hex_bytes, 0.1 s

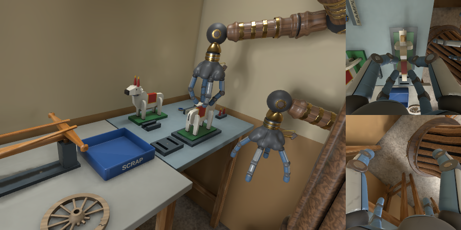R 410 486 709, 1 100 0, -63 0 -78, 195, tips 0 -110 179, 109 0 179, 0 109 179, -109 0 179. L 172 289 875, -1 100 0, 100 1 -1, 44, tips 0 32 179, 31 0 179, 0 -32 179, -31 0 179. Base. Camera 1273, 4 39 92, 99 -11 0

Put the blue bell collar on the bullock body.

8008008008008008000008008008008008008008008008008008008008817D8784800800800C4A800800800800800800800800800800800800800800800
